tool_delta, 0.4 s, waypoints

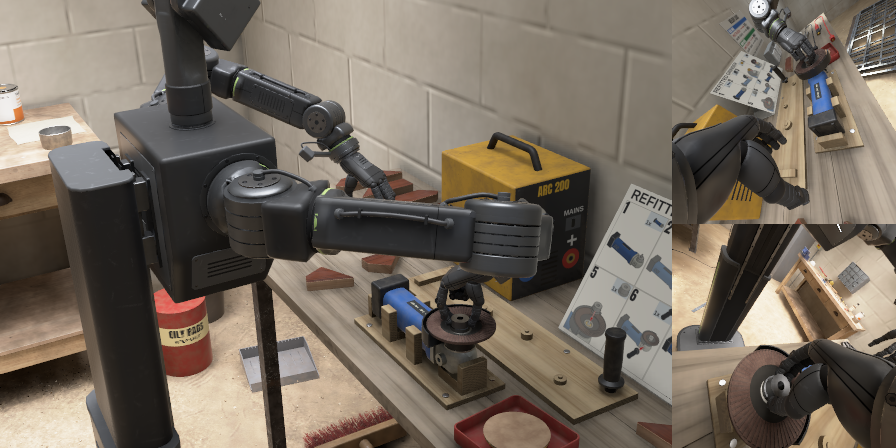R 169 737 1228, 0 100 0, -90 0 44, 24, tips 12 20 105, 20 57 106, 5 56 106, -8 34 55, -18 33 50. L 25 677 1550, 0 100 0, -84 0 55, 62, tips 13 -2 104, 17 -76 105, 3 -77 105, -10 -77 102, -23 -76 91. Base. Camera 856, -2 41 91, 100 5 0

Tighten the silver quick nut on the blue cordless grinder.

R501500501500501576484t502518495i499491498m500491497r500500496l501500497 L500500500500500500501t500500500i500500500r500500500l500498499 B500500500
